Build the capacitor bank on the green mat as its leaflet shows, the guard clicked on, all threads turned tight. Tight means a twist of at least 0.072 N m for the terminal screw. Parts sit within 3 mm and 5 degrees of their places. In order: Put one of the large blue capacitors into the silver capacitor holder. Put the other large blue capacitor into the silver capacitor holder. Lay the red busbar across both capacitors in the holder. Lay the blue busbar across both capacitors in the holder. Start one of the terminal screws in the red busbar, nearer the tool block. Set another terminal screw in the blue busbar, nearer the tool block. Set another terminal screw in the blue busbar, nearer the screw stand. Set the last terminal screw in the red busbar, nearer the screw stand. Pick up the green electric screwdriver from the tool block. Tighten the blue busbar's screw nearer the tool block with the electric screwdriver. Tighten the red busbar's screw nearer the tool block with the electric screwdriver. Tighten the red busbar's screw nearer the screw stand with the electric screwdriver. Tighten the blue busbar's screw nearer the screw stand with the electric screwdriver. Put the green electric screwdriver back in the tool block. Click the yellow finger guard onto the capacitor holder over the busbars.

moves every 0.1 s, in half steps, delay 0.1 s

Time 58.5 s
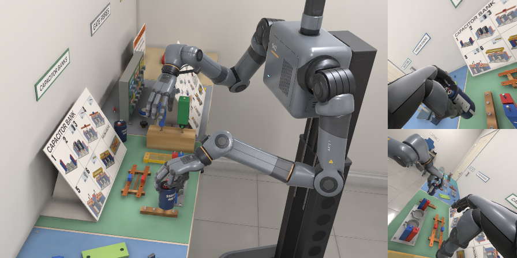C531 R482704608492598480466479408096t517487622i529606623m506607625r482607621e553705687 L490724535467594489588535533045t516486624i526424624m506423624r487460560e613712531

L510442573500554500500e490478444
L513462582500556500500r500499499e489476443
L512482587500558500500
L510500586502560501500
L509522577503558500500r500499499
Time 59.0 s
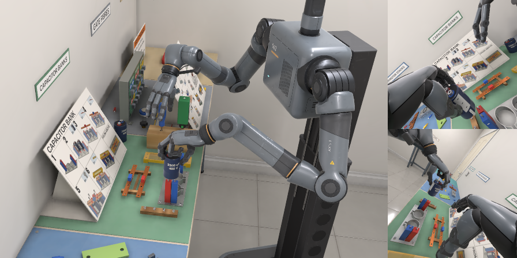C531 R482705608492598480466479408096t517487622i529606623m506607625r482607621e553705687 L493711554465594503593535492045t517486624i526424625m506423624r487459558e610706517

L508550562501554498500
L504572540501546498500
L501584516503532500500
L499582502502520501500
L500566497
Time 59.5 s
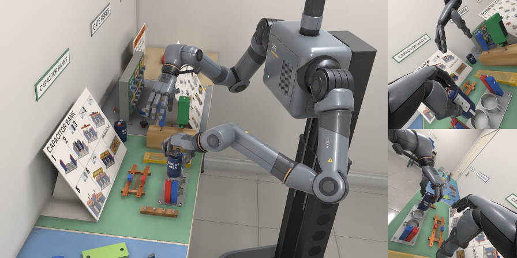C531 R482704608492598480466479408096t517487622i529606623m506607625r482607621e553705687 L495723571470594519578535449045t517486624i526424625m506424624r487458557e605699506

L500544497
L501522498
hold
L500498500
hold
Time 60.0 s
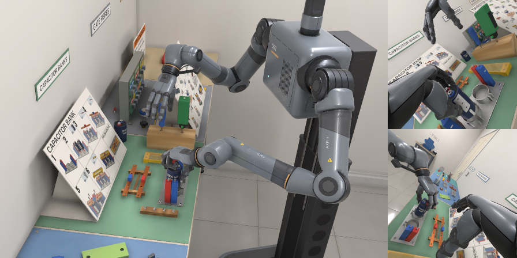C531 R482704608492598480466479408096t517487622i529606623m506607625r482607621e553705687 L495736571471593521575536445045t517486624i526424625m506424624r487458557e606699506

hold
L499500502500502497500
L497502500499502494500
L497506500497500493500
L497510500
L499516502500500497500
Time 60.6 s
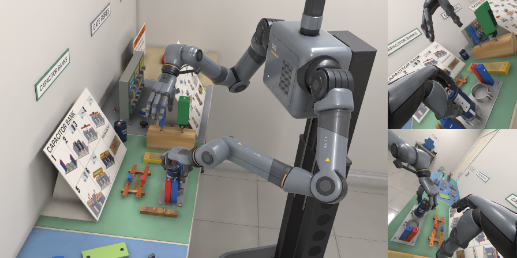C531 R482705608492598480466479408096t517487622i529606623m506607625r482607621e553705687 L494737571475595520576532444045t517486624i526424625m506424624r487458557e604699505

L502522501
L502526501
L502526501
L501518498
hold
